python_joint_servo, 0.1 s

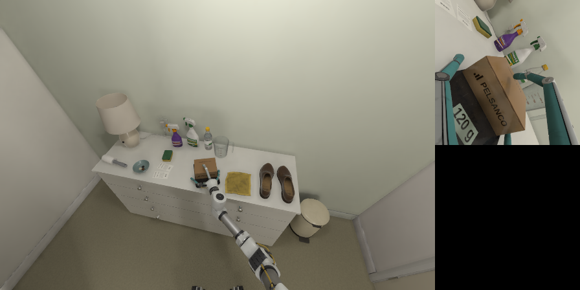R joints 33 4 -46 65 -48 -18 135, 815 94 0, 92 36 -16, 39 -78 49, 157, tips 0 -112 193, 19 11 199, -104 61 188. Torso joints 392. Base. Head 0 46. Camera 73 -4 998, 70 0 -72, 0 -100 0
arm.servo_j([0.569, 0.069, -0.809, 1.129, -0.841, -0.314, 2.360])
arm.gripper.move(0.157)
arm.move_thumb(0.000, -0.112, 0.193)
arm.move_index(0.019, 0.011, 0.199)
arm.move_middle(-0.104, 0.061, 0.188)
torso.move(0.392)
base.move(0.000, 0.000, 0.000)
head.move(0.001, 0.798)

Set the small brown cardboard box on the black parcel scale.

arm.servo_j([0.564, 0.086, -0.827, 1.164, -0.815, -0.336, 2.348])
arm.gripper.move(0.158)
head.move(-0.002, 0.798)
